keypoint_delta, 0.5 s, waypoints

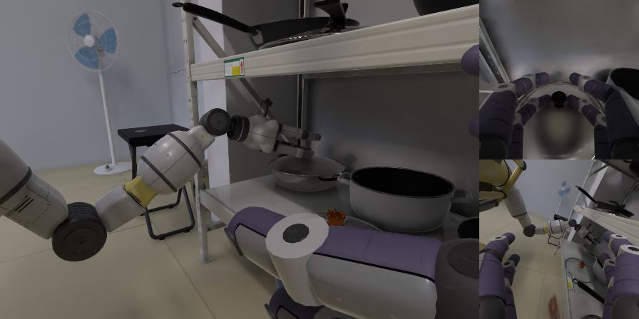R 114 57 179, -47 7 88, 81 -37 46, 202, tips 29 -117 235, 29 116 235, -29 116 235, -29 -116 235. L 228 205 969, 92 27 29, 30 1 -95, 46, tips 29 36 234, 29 -36 235, -29 -31 232, -29 31 232. Camera 352, -1 26 97, 100 3 0

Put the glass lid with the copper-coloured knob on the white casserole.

L410485444514499462484500545t500522500i500478500m500474503r500527503
